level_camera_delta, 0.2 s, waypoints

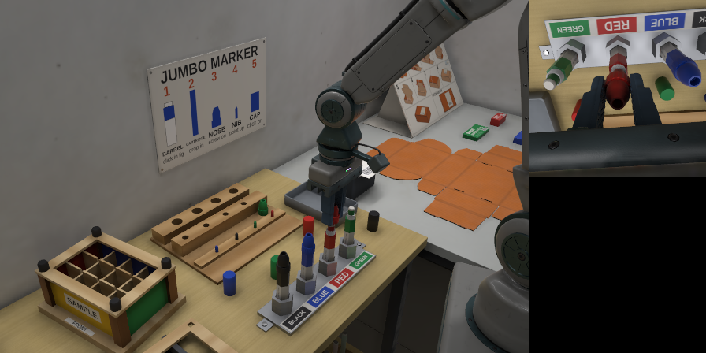R 130 517 767, 0 100 0, -65 0 -76, 23. Camera 652, 0 49 87, 100 0 0

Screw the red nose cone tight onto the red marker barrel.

R499499500500500500477
